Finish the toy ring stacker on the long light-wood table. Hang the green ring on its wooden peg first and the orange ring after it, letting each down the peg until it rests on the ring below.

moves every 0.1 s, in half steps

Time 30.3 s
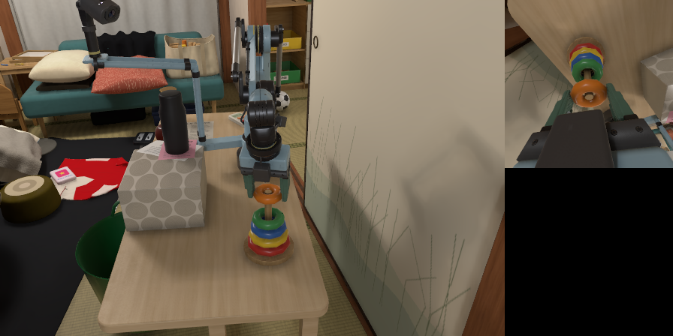C531 R506631435506597525403500523065

R500564500
R500540500
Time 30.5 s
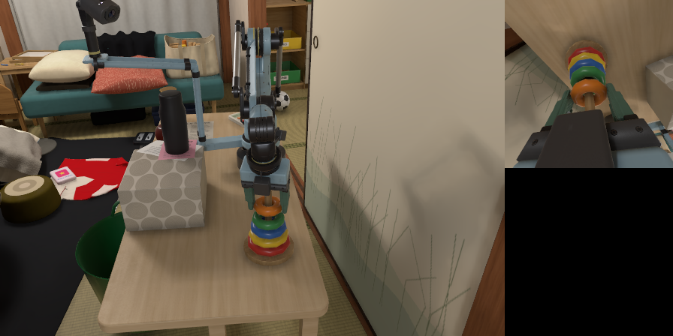C531 R506638435506597525403500523065

R500516500
R500506500
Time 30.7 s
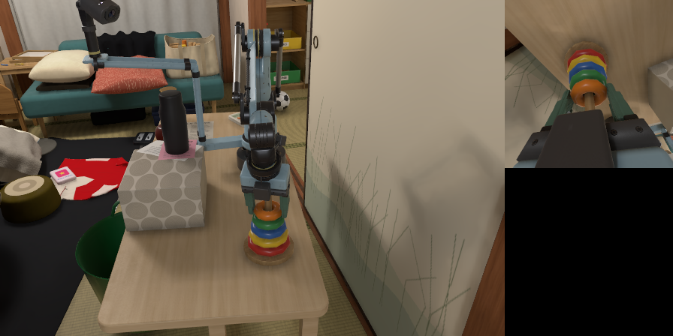C531 R506640435506597525403500523065

hold
hold
R500500500500500500529
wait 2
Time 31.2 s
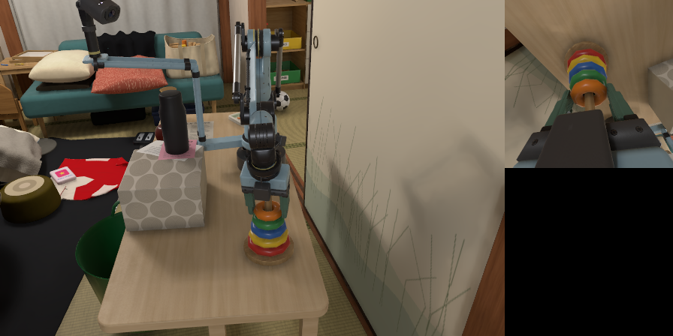C531 R506640435506597525403500523065

hold
hold
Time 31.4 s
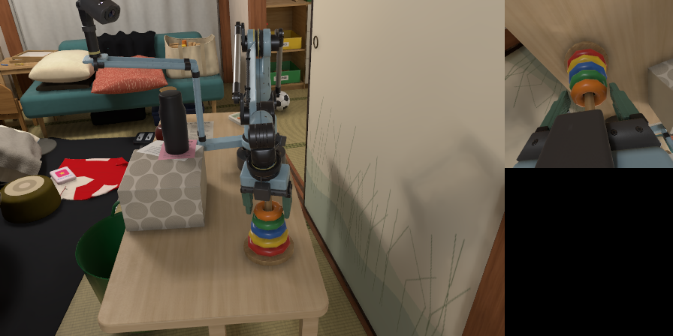C531 R506640435506597525403500523083

hold
hold
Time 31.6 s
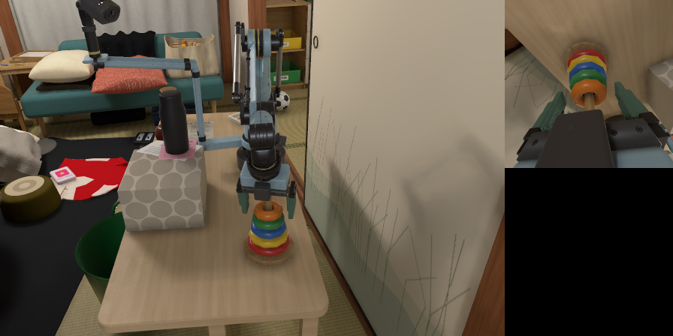C531 R506640435506597525403500523094

hold
R500486500
R500458500
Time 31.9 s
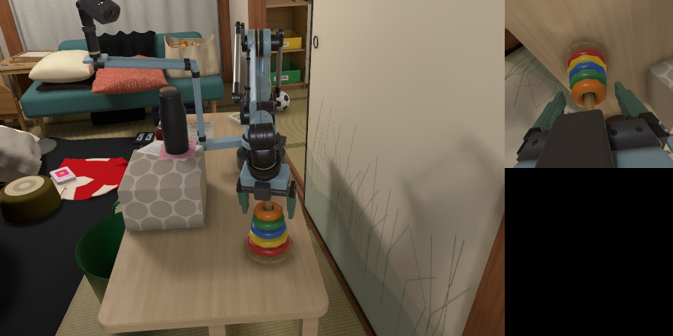C531 R506639435506597525403500523094

R500426500
R500404500
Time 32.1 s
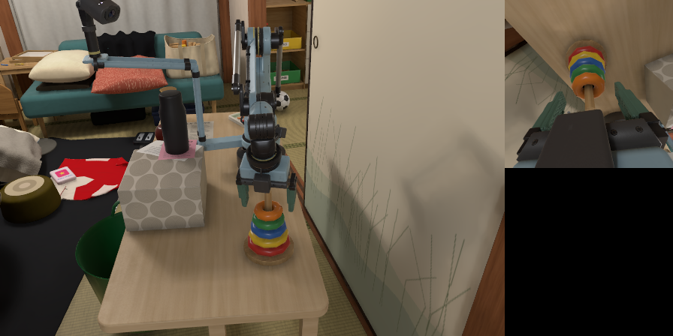C531 R506633435506597525403500523094

R500398509
R500400525
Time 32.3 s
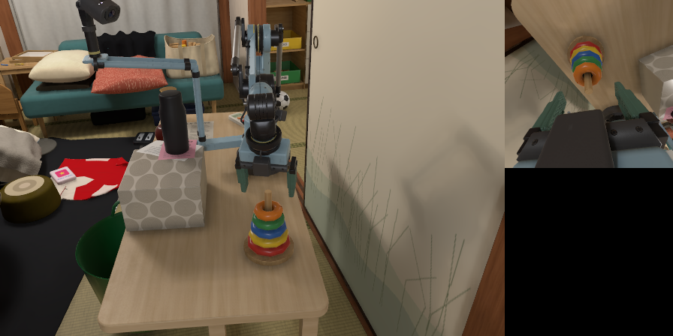C531 R506625435506597525403500523094

R499418539
R500440546
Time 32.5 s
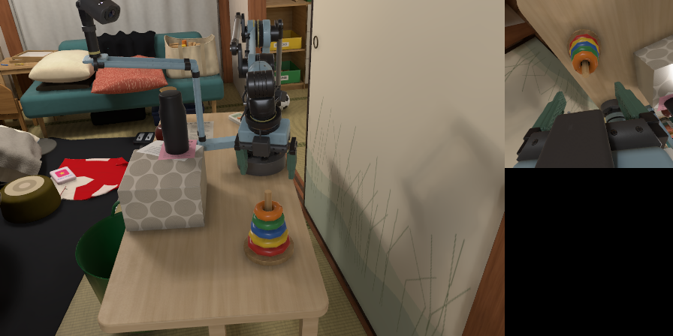C531 R506614439506597525403500523094

R499464537
R500484521
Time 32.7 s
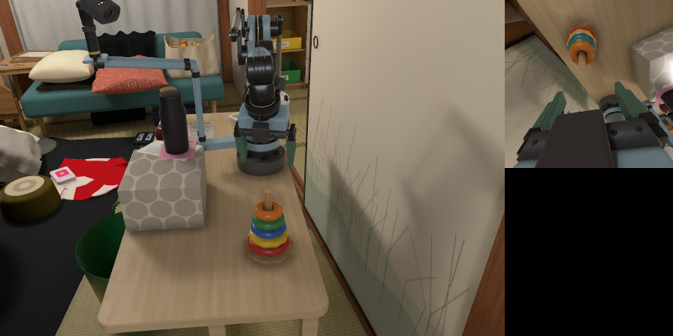C531 R505610442506597525403500523094

hold
hold
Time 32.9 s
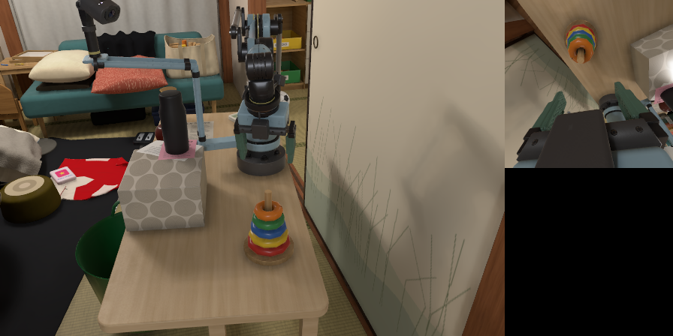C531 R505609443506597525403500523094

hold
hold
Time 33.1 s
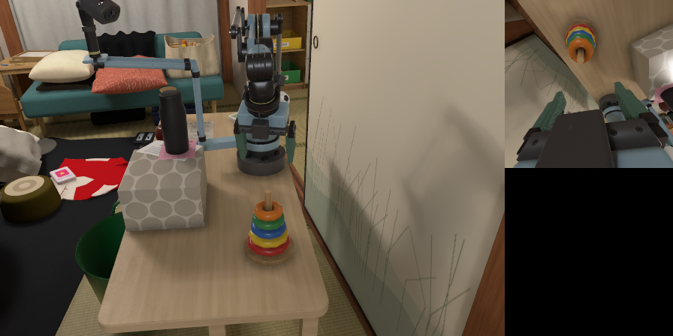C531 R505609443506597525403500523094

hold
hold
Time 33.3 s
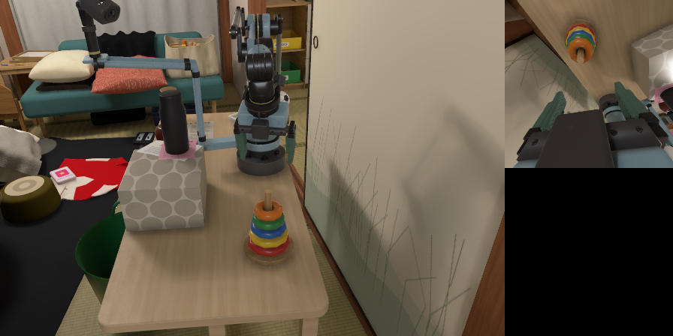C531 R505609443506597525403500523094

hold
hold
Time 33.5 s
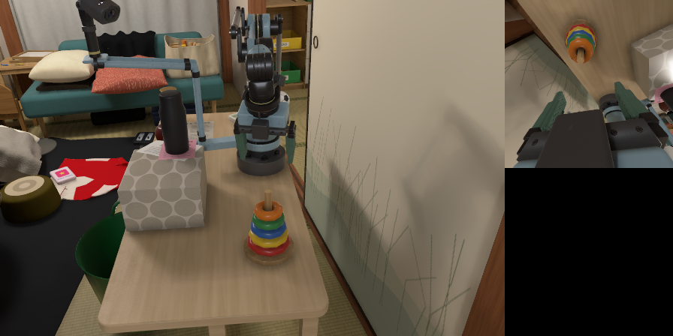C531 R505609443506597525403500523094

hold
hold
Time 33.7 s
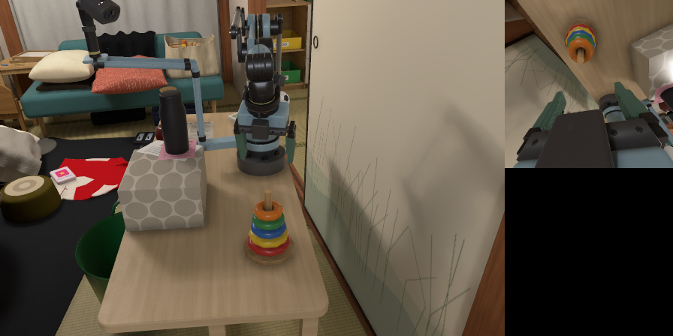C531 R505609443506597525403500523094

done
